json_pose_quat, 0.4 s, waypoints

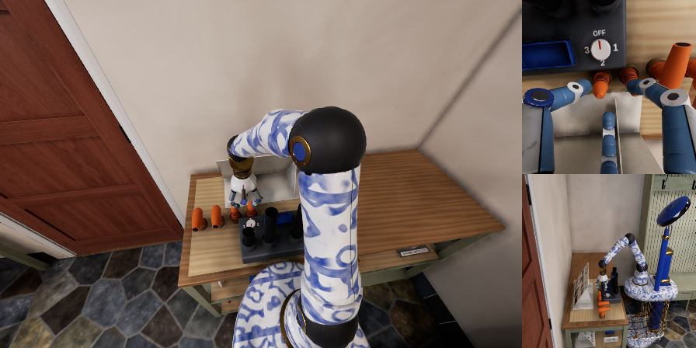R 449 125 180, -2 0 -100, 57 82 -1, 51, tips 0 -34 146, 29 17 147, -29 16 147. Base. Camera 19 138 779, 68 -11 -73, -16 -99 0
{"arm": {"position": [0.449, 0.125, 0.180], "rotation": [0.008, -0.301, -0.954, 0.003], "gripper": 0.051, "thumb": [0.000, -0.034, 0.146], "index": [0.029, 0.017, 0.147], "middle": [-0.029, 0.016, 0.147]}, "base": [0.000, 0.000, 0.000]}

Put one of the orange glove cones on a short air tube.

{"arm": {"position": [0.476, 0.102, 0.155], "rotation": [-0.001, -0.267, -0.964, 0.001], "index": [0.028, 0.017, 0.146], "middle": [-0.029, 0.016, 0.146]}}
